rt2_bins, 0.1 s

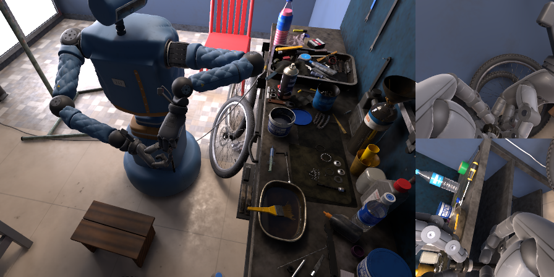R 506 311 87, -42 91 3, 81 39 -44, 0, tips 16 36 107, 24 52 109, 6 45 63, -14 43 56. L 505 306 138, 0 0 -100, -98 19 0, 9, tips 17 -34 123, 25 -60 125, 6 -57 124, -14 -43 57. Camera 1057 563 876, -63 -13 -76, -20 98 0

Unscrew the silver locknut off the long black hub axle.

0 128 128 128 128 128 128 255 128 128 128 128 128 128 128 128 128 128 128 128 128 128 128 128 128 164 255 128 129 128 128 127 128 128 127 128 128 128 129
